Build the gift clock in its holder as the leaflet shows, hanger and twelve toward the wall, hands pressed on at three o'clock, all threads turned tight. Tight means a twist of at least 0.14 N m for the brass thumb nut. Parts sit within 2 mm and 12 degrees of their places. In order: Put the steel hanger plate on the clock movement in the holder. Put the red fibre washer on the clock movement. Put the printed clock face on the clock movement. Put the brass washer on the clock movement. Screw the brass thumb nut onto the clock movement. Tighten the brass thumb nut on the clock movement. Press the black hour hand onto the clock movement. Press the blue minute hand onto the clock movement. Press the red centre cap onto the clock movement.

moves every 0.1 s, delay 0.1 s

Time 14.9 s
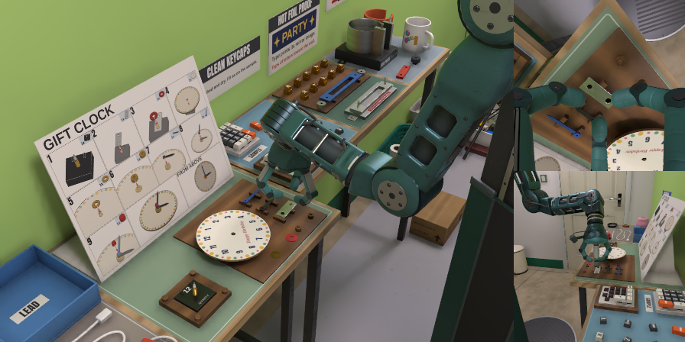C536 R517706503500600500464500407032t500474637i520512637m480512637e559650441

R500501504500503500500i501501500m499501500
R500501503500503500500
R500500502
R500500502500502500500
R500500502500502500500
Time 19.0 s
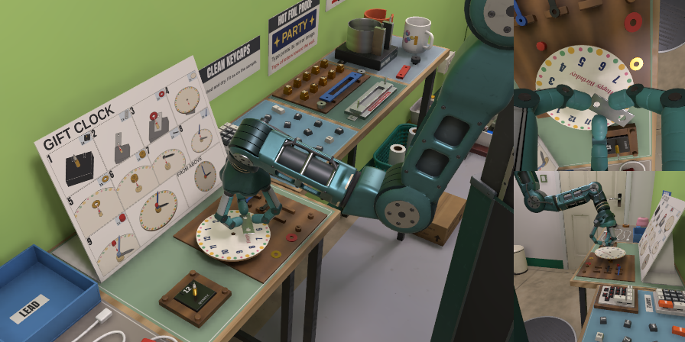C536 R492699473500600500526500403022t500481636i517510636m483510636e557651432

R468500459499476501500t500501500m503498499
R469500460499476501500t500500501m502499499
R470502461499476500500
R471503463499477500500t500500499
R477505470499482501500t500501499m503498498
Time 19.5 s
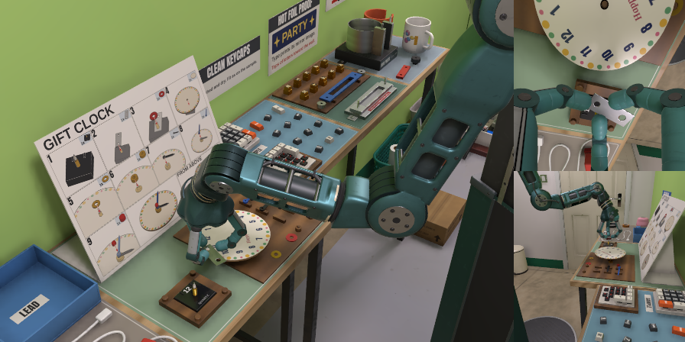C536 R475700452501600501566500425022t500481636i517510636m483510636e551650429

R484504479500487501500i497498498
R491503488500492501500
R495502493499496501500i498499499m502499499
R497501497499498500500
hold
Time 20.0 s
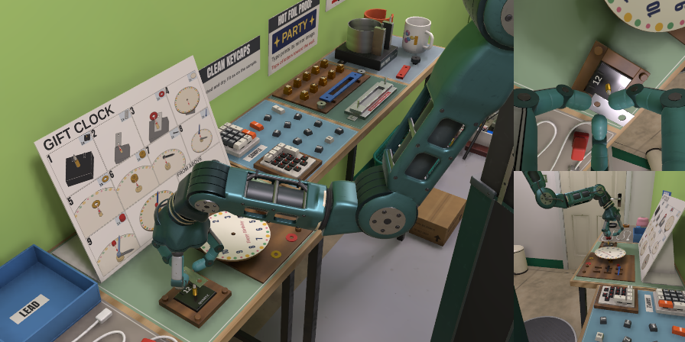C536 R467702442500600500581500441022t500481635i517510636m483510636e547648427

R500500499
hold
hold
hold
R496503508500498500500
R492506514500497500500
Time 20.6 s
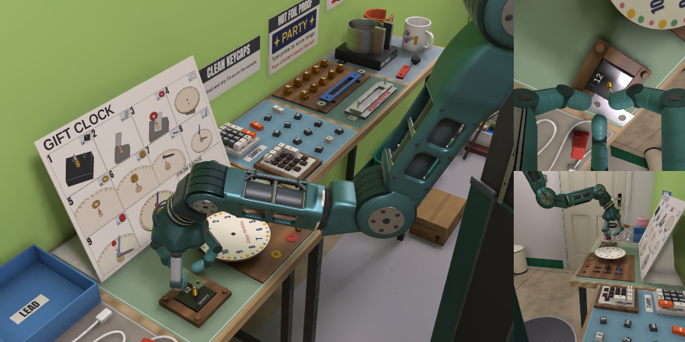C536 R466702441500600500581500442022t500481635i517510636m483510636e546648427

R492507513500497501500
R495509508500498501500
R498510503
R499510501500499500500
R500509500
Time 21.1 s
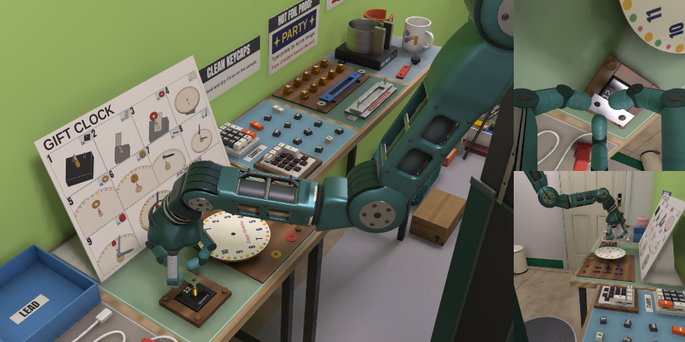C536 R464706446500600500584500445022t500481635i517510636m483510636e544647429

R501509500
R500508500
R500507500
R500505500
R500505500
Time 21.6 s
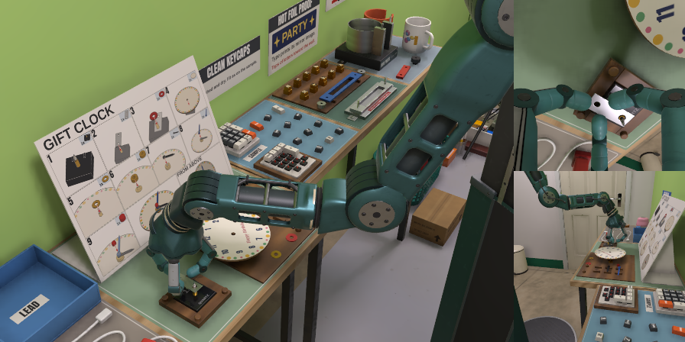C536 R464710446500600500584500446022t500481635i517510636m483510636e544647429

R500506500t500501500i497498499m504498498
R500506500i496498498
R500506500t500502500m504497498
R500505500
R500503500
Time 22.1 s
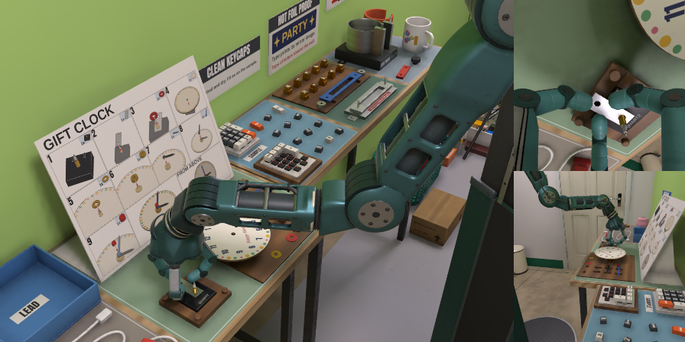C536 R464714446500600500584500446021t500483635i518510636m483510636e543647429

hold
hold
Rt500499500m503498498
Rt500496501i499499499m500500499
Rt500493501i502501500m497502500
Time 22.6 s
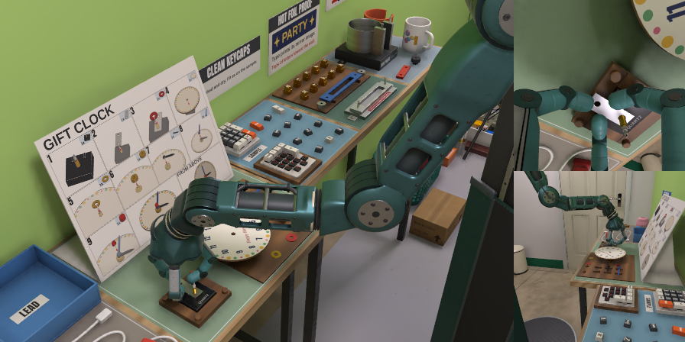C536 R463714446500600500584500446020t500484635i518510636m483510636e543647429

Rt500493502i503502501m496502501
Rt500494501i504502501m495503501
Rt500498501i504503502
Rt500499500i504503502m496502502
Ri504502502m497502502
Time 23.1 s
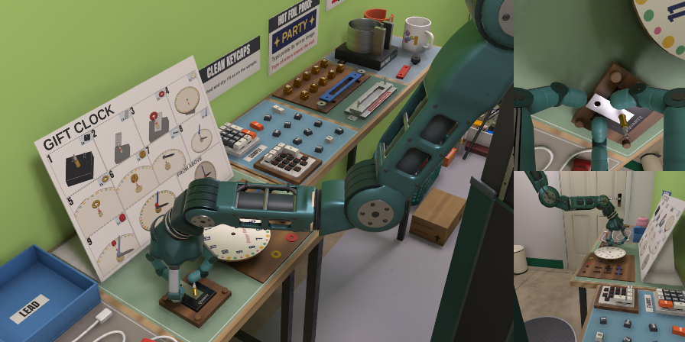C536 R463714446500600500584500446030t500476637i519511635m480512635e543647429

R501500500i504502502m497502502
R501496499
R500490499i500500501
R500484500i498499499m501500500
R506481504500501500500t500501500m502499499
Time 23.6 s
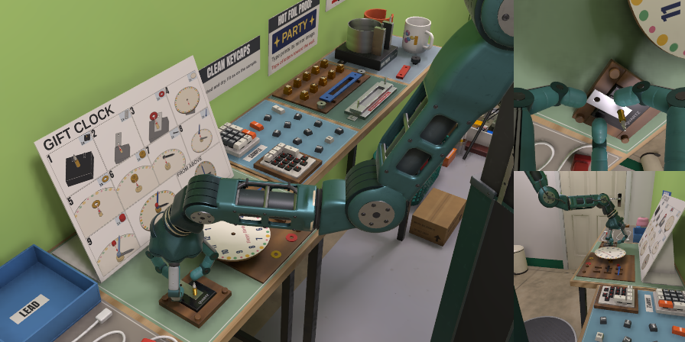C536 R463711446500600500584500446035t500475637i523513637m477513637e544647429

R516478511500503500500
R527482518500505500500
R535490524500507500500
R540497528500507499500
R541500528500507499500
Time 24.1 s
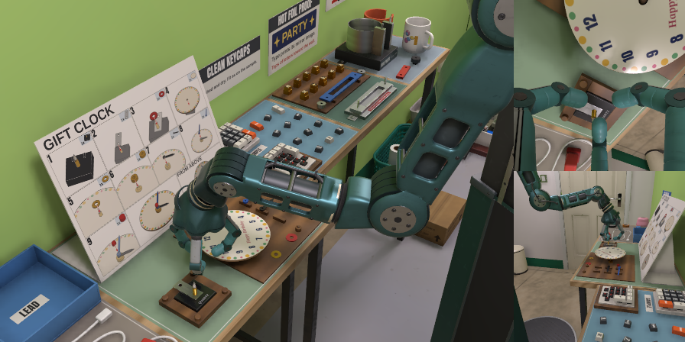C536 R476703454499600500579500439032t500476637i521512636m479512636e553650430

R541501528500507499500
R541501528501507500500
R541500528501507500500
R541500528500507499500
R540504528500507499500
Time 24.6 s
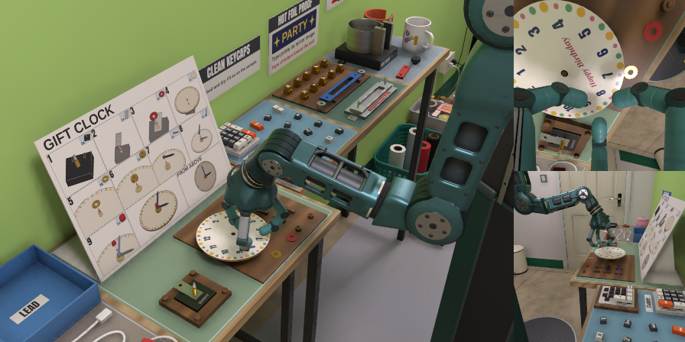C536 R498703469499600500571500429032t500476637i521512636m479512636e569653428

R537509526500506500500
R531512521501505500500
R523511515501504499500
R515510510501503499500
R509507506500502500500
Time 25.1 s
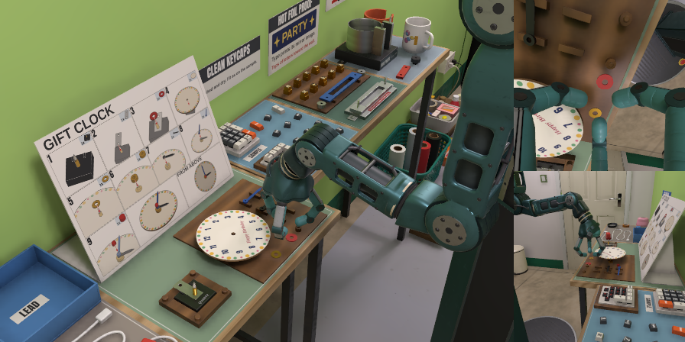C536 R515708480500600500563500423032t500476637i521512636m479512636e577654425

R504504503500501500500
hold
R500500501
hold
hold
R500507500
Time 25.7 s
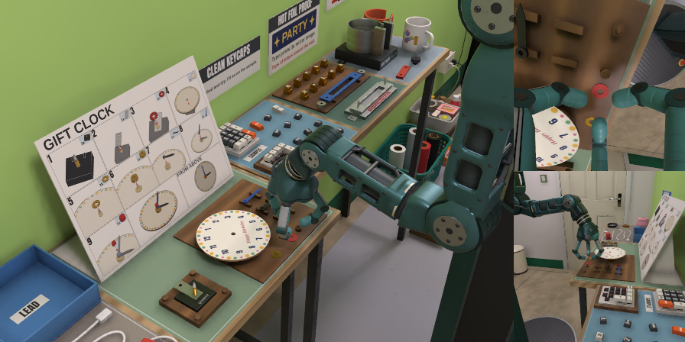C536 R517709482500600500562500422032t500476637i521512636m479512636e577654424

R501514499
R501517499
R500515500
R500511500
R500507500
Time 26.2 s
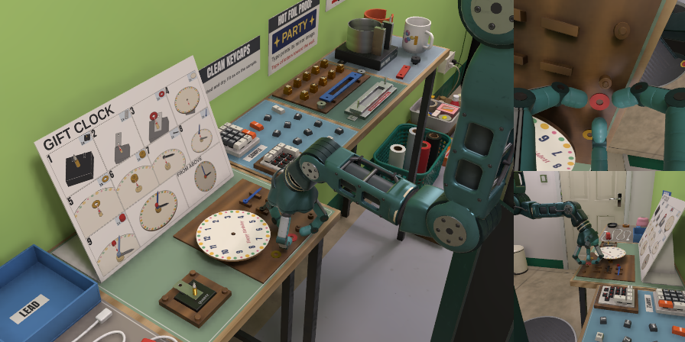C536 R517716481500600500562500422032t500476637i521512636m479512636e577654424

R500504500
hold
Rm501500500
Rt500501500i498499500m502499500
Rt500504500i496498500m504498500
hold
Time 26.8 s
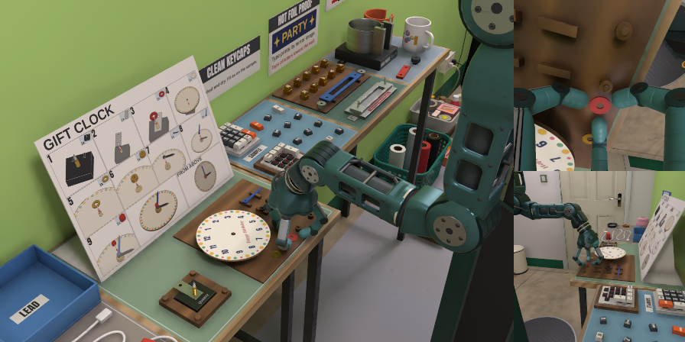C536 R517717482500600500562500422030t500477636i520512636m480512636e577654424

Rt500504501i496498501m504498501
Rt500503501i496498501m504498501
Rt500503501i496498501m504498501
Rt500504500i496498500m504498500
Rt500504500i496497500m504497500
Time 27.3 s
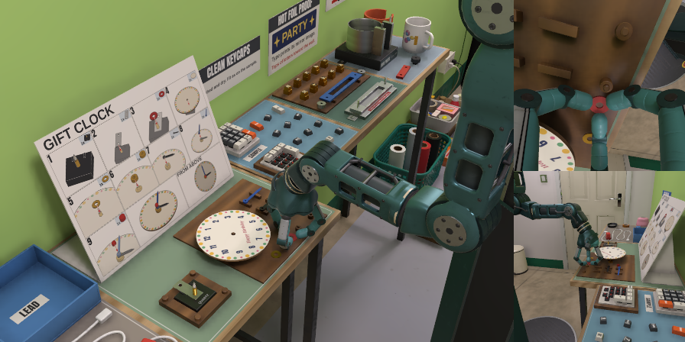C536 R517717482500600500562500422018t500483637i515509637m485509637e577654424

Rt500501498i498499498m502499498
Rt500502497i495497496m505497496
hold
R500498499
R500494499
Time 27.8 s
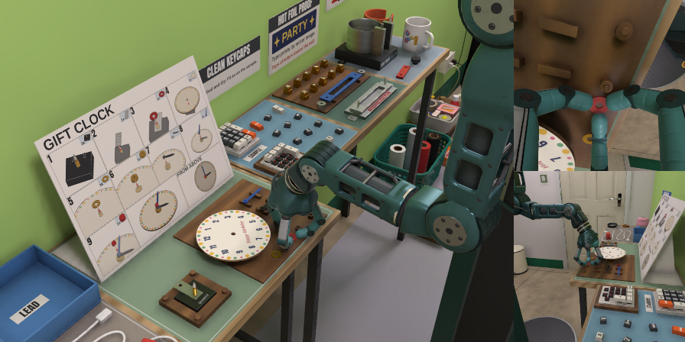C536 R517717482500600500562500422018t500483636i515509636m485509636e577654424

R500489500
R500485500
R500477500
R498470498
R487469488
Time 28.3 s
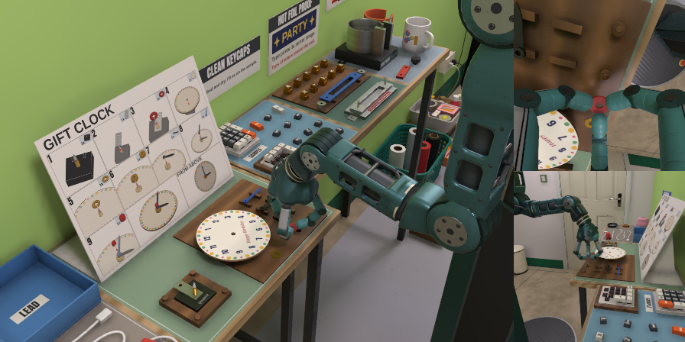C536 R517708481500600500562500422018t500483636i515509636m485509636e577654424

R474474477
R465484469
R460494465
R460500464
R460501465
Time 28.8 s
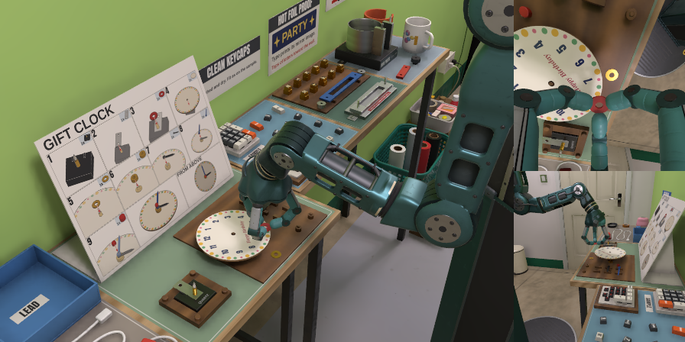C536 R501699467500600500562500422018t500483636i515509636m485509636e572653427

R460500465
R460500464
R461501464
R463503467
R470505473
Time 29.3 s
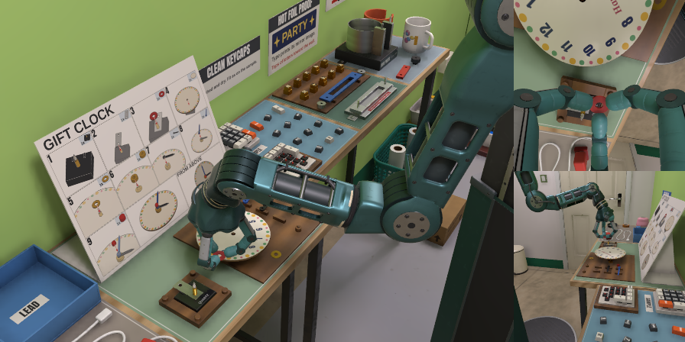C536 R479700449500600500562500422018t500483636i515509636m485509636e557651428

R478505481
R487503488
R492502493
hold
R499500499
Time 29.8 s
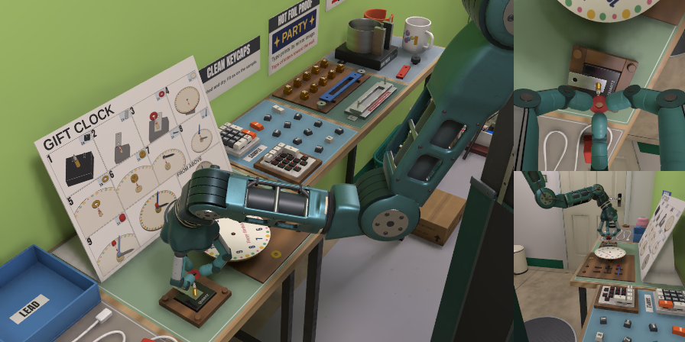C536 R470702441500600500562500422018t500483636i515509636m485509636e547649426

hold
hold
R500507500
R500513500
R500514501
R500511501
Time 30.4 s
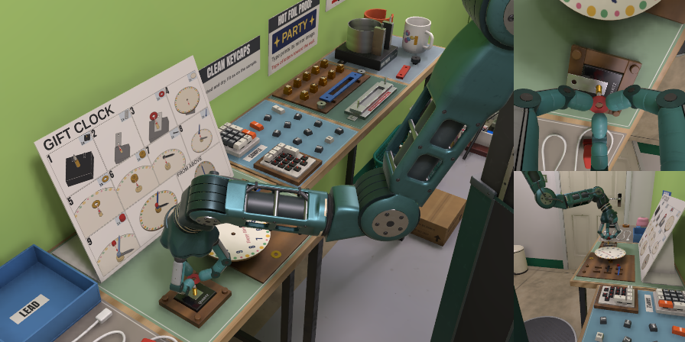C536 R470705441500600500562500422018t500483636i515509636m485509636e547649426

R500510500
R500509500
R500508500
R500506500
R500506500t500502500
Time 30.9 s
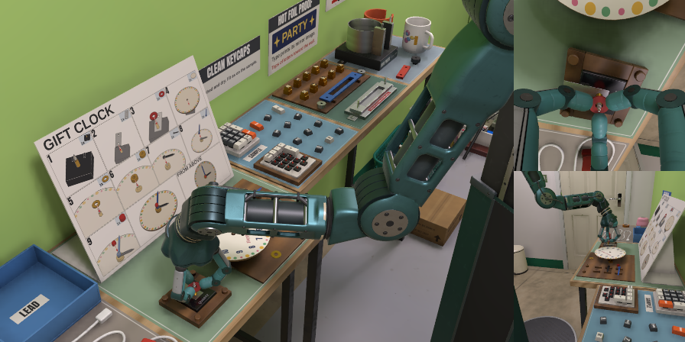C536 R470710441500600500562500422018t500483636i515509636m485509636e547649426

R500507500
R500508500
R500507500
R500504500
hold
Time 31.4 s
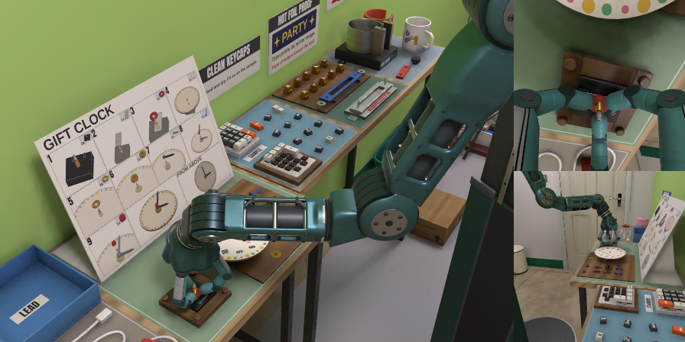C536 R470714441500600500562500422018t500483637i515509636m485508636e547648426

hold
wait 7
Rt500501499i497498498m503498498
Rt500501500i499500500m501500500
Rt500499500i501500500m499500500
Rt500498500i502501500m498501500
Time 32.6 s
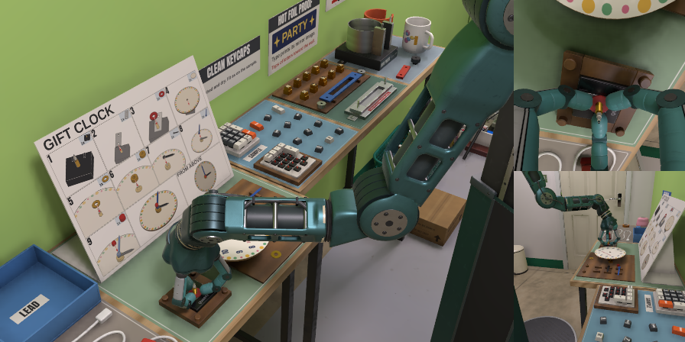C536 R470714441500600500562500422018t500483637i515509637m485509636e547648426

Rt500497500i503501500m497501500
Rt500496500i503502500m497502500
Rt500495500i503502500m497502500
hold
Rt500497501
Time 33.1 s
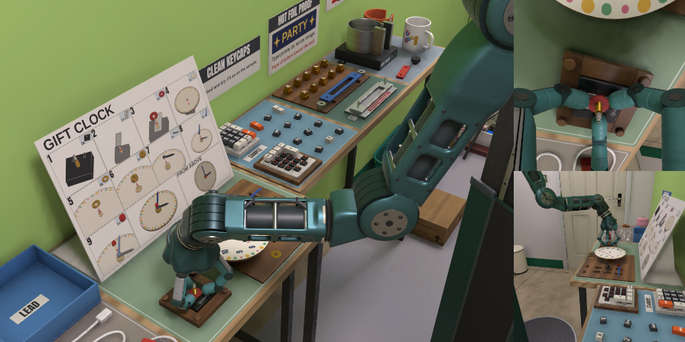C536 R470714441500600500562500422026t500478636i518511636m482511636e547648426

Rt500498501
R500499500
R500496500
R500491500t500500501
R500484500t500501500
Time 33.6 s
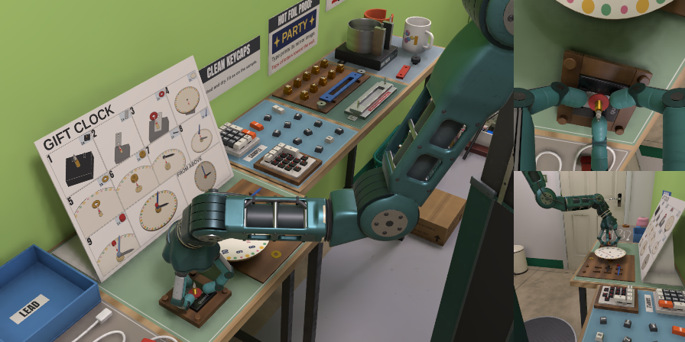C536 R470713441500600500562500422029t500475637i519511636m481511636e547649426

R501477502t500502499
R503469507500499500500
R508469517500498500500
R514478532500497500500
R519490543500497499500
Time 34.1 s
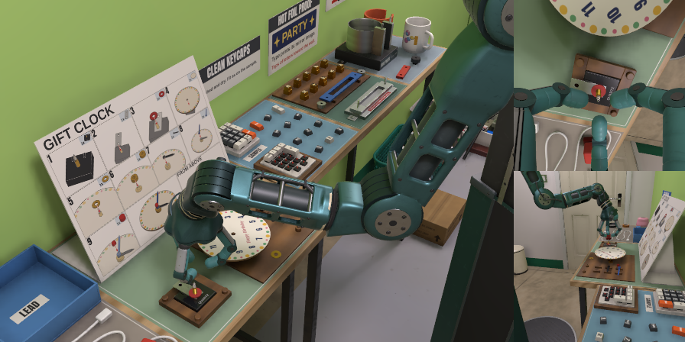C536 R473699446499600500564500423028t500477637i519511636m481511636e549649427

R521497548500497499500
R521501547500497500500
R520504545
R518505540501498500500
R514505530
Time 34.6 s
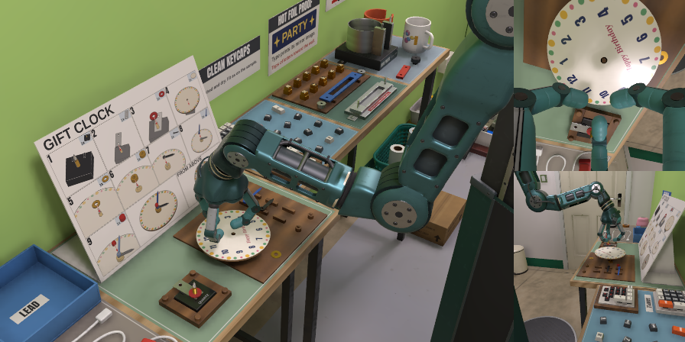C536 R484699470500600499567500426028t500477637i519511636m481511636e556651433

R509504518500499500500
R503503508
R501501502
hold
hold
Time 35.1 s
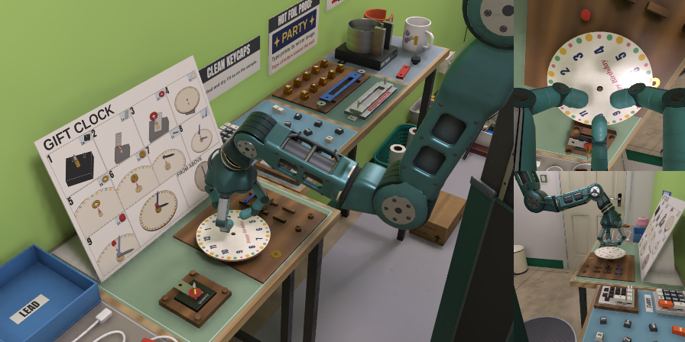C536 R487700477500600500569500427028t500477637i519511636m481511636e557651435

Rt500498501i502501501m498501501
Rt500482509i515509510m485509510
Rt500451512i542524514m458524514
Rt500429503i564537504m436537504
Rt500436492i560535492m440535492
Rt500461488i540523486m460523486
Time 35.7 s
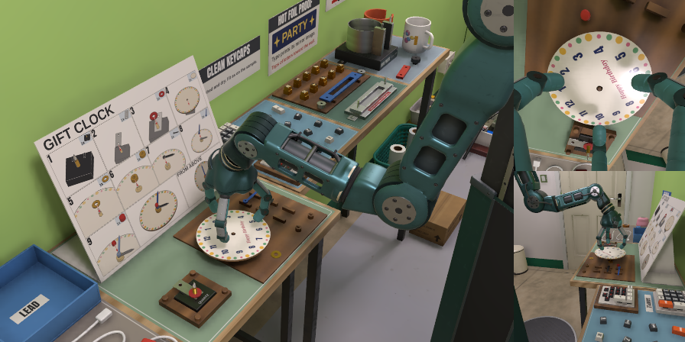C536 R487700477500600500569500427112t500434649i555532651m445531651e557651435

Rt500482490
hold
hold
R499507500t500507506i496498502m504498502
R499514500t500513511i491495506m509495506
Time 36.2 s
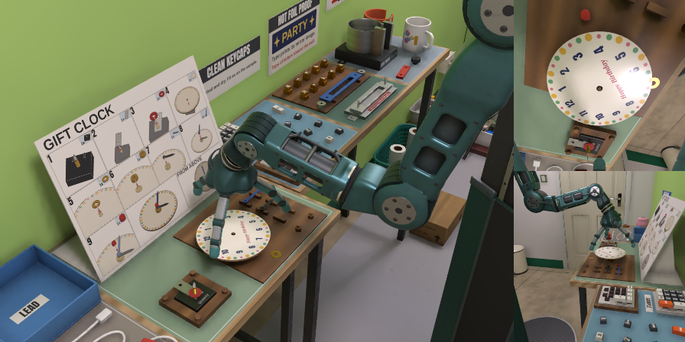C536 R487700477500600500569500427148t500392635i594554638m406554638e557651435

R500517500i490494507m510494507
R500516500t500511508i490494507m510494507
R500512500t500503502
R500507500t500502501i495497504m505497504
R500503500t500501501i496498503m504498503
